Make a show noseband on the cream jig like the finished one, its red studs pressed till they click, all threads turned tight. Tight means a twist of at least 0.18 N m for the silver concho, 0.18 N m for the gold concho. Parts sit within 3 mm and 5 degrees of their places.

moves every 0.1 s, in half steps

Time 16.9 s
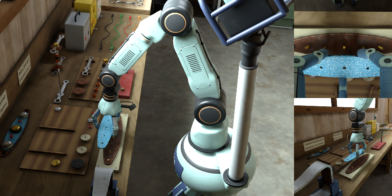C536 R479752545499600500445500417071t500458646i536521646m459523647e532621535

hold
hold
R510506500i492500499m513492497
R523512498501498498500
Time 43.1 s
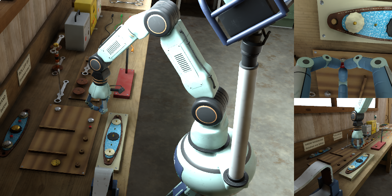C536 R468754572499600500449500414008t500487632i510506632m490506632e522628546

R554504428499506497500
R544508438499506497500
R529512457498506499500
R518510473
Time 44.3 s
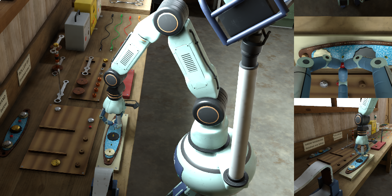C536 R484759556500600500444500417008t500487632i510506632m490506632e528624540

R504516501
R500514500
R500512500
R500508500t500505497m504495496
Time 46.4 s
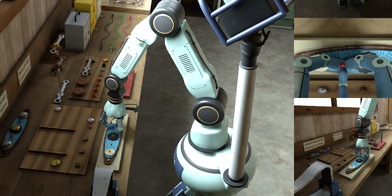C536 R484763556500600500444500417013t500484630i512507630m488507630e525626541

Rt500498502i504502502m496502502
R500498500
R500488500i502501501
R494478501t500498501i502501501m498501501
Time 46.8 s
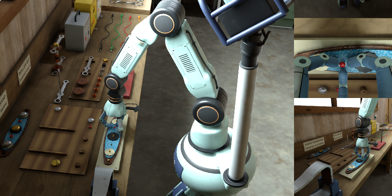C536 R484762556500600500444500417020t500482632i515509632m485509632e526625541

R472474505
R447476510
R425488515i501501500
R413498518
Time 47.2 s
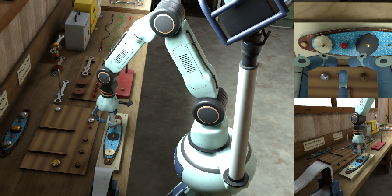C536 R474757558500600500444500417023t500480633i517509633m484510633e524627541

R417508519m499500500
R432514515
R454518510
R472518505
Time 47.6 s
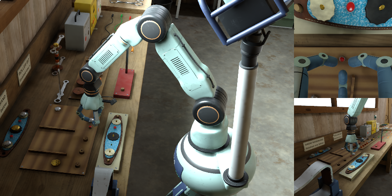C536 R459760561501600500444500417024t500480633i517510632m483510633e514634544

R488510504
R497504501
R500500500
hold
R500502500
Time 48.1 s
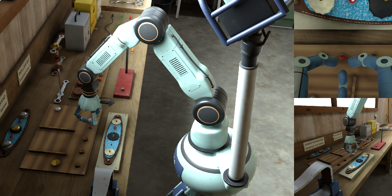C536 R457761562500600500444500417024t500480633i517510632m483510633e513635544

R500510500
R500518500
R500528500
R500532500t500505500i496497500m504498500
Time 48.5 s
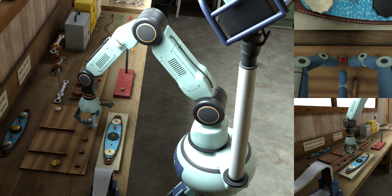C536 R457765562500600500444500417024t500480633i517510632m483510633e511637545

R500528500
R500518500t500505500m504498500
Rt500504500i496498500m505498500
Rt500504500i496498500m504498500
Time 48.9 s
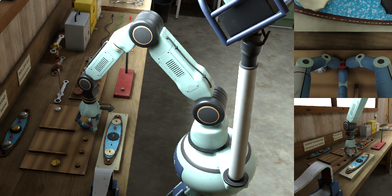C536 R457769562500600500444500417014t500486633i513507633m487508633e509639545

Rt500504500i496498500m504497500
Rt500499500i498499500m500499500
Rt500501499i497499498m503498498
Rt500503497i495497495m506497495
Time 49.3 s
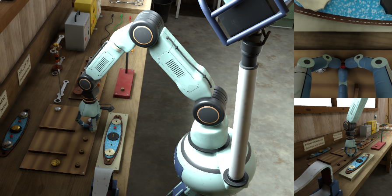C536 R457769562500600500444500417010t500487633i511506633m489506633e509639545

R500500500t500506496i493496494m508496494
R500488500t500503498i497498498m504498497
R501472498i497498498
R504450493t500503498i496498497m504497497
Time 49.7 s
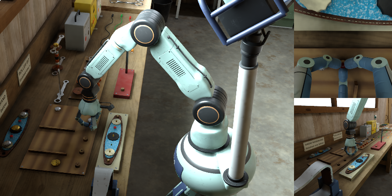C536 R457766562500600500444500417008t500488632i510506632m490506632e510638545

R511436483t500504498i495497497m505497497
R528442459t500505497i494497496m506496496
R543458433
R553478418
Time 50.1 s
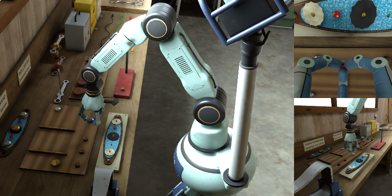C536 R463754553500600500444500417008t500488632i510506632m490506632e520629539

R557494413i495496496
R550504423
R542508434
R532512452
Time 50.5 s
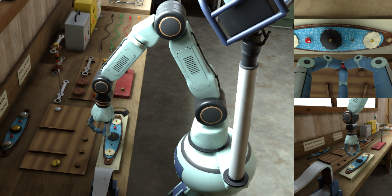C536 R474754536500600500444500417008t500488632i510506632m490506632e528624532

R520512470
R507508486500502500500
R502502497
hold
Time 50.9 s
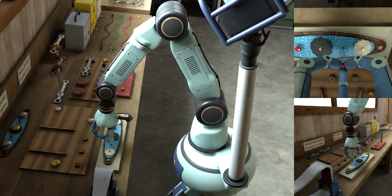C536 R477756532500600500444500417008t500488632i510506632m490506632e528623531

R500500500
R503500499
R510502500
R520506499
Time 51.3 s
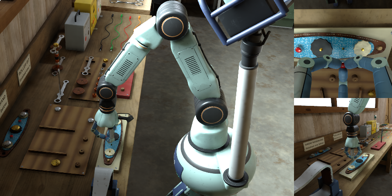C536 R478756532500600500444500417008t500488632i510506632m490506632e528623531

R526516498
R526522498
R516520498
R506516499
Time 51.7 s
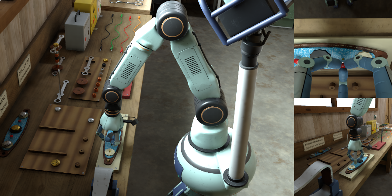C536 R483760532500600500444500417008t500488632i510506632m490506632e528624530

R502514501
R500512500
R500508500
hold
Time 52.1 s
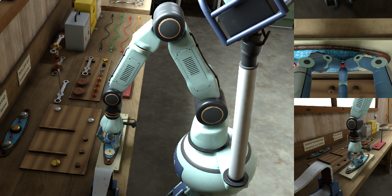C536 R483763532500600500444500417008t500488632i510506632m490506632e526625531

hold
hold
R500504500t500508495i492494494m509494493
R500508500t500509493i489492491m511492491
R500508500
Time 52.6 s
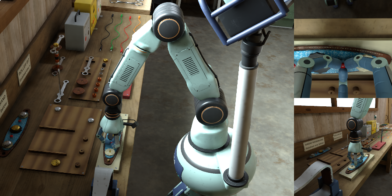C536 R483763532500600500444500417008t500488632i510506632m490506632e525625531

R500512500
R500516500
R500518500i489492492
Rt500509495i488493492m512493491
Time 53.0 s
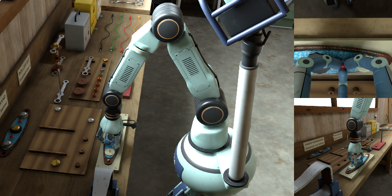C536 R483764532499600500444500417008t500487631i511506631m490506631e525625531

hold
hold
R502506501
R502496501t500507496i491495494m509495494
R502496501t500502499i497498498m503498498
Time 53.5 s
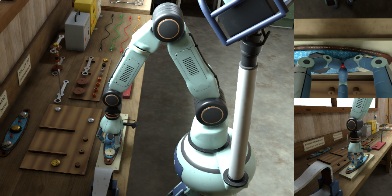C536 R483763532500600500444500417008t500488632i510506632m490506632e525625531

R500496500t500498499i501500499m499500499
Rt500496499i503501499m497501499
Rt500495499i504502499m496502499
R500498500t500496501i504503501m496503501
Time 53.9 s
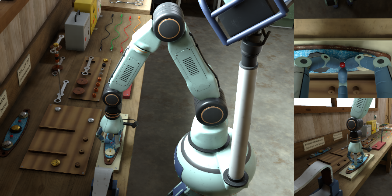C536 R483763532500600500444500417014t500483631i513507630m487507631e525625531

Ri503503501m496502501
R500498500t500498501i502502501m497502501
R498486499t500499501i502501501m498501501
R491474496500502500500t500494501i506503501m494503501
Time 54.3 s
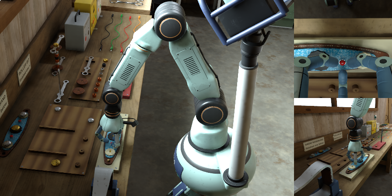C536 R482761531500600500443500418021t500481632i516509632m484509632e527624530

R465474484500508500500t500488502i511506501m490506501
R438480470500514500500t500489501
R414490459500518500500t500493500m493504500
R405498455500518500500
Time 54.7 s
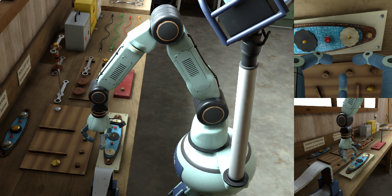C536 R468757524500600500435500424043t500470633i526515633m474515633e524626528

R400500452500520500500
R400502452499522502500
R402502453499520502500
R403504454499520502500
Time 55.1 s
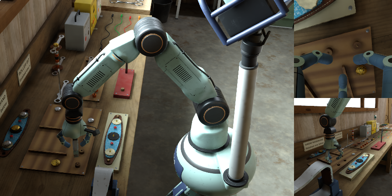C536 R446757514501600500424501435045t500470633i526515633m473515633e511636524

R409508456499520502500
R424514463499518502500
R446518476499516502500
R468518486499514502500
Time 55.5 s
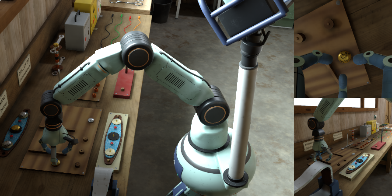C536 R432760506501600500416500446045t500470633i526515633m473515633e501647520

R487510494501510503500
R497504498
R500500500500500500500
hold
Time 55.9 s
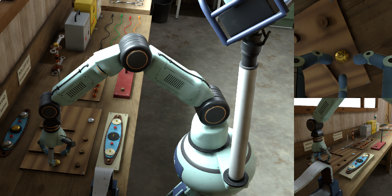C536 R431761506500600500414500449045t500470633i526515633m473515633e500649519

hold
R501510503
R501520503
R501530503
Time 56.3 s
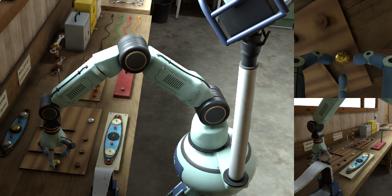C536 R431764506500600500414500449045t500470633i526515633m473515633e499650519

R502532501t500503500i496498500m504498500
R500526500
R500518500t500504500i496498500m504498500
R500508500t500506500i496498500m504498500
